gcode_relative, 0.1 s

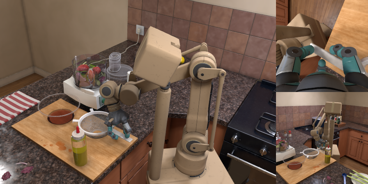R 105 327 1018, -40 -25 -88, 75 47 -47, 45, tips 0 -33 119, 28 16 119, -28 16 119. Camera -832 458 1842, 83 -17 -53, -17 -98 5

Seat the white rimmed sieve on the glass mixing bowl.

G91 G1 X-0.8 Y1.6 Z-0.7 A0.0 B0.0 C0.0 S41.0
M100 (thumb) 0.0 -6.1 2.3
M100 (index) 7.1 4.1 3.4
M100 (middle) -7.1 4.1 3.4
